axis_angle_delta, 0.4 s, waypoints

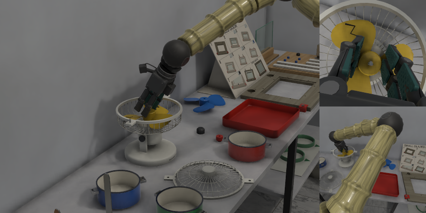R 855 -175 180, 50 -10 -86, -19 -98 1, 42. Camera 294 1286 822, 31 -87 -38, -95 -32 -2

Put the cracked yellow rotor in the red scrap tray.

position: 0.0 0.0 1.0; gripper: 3.5
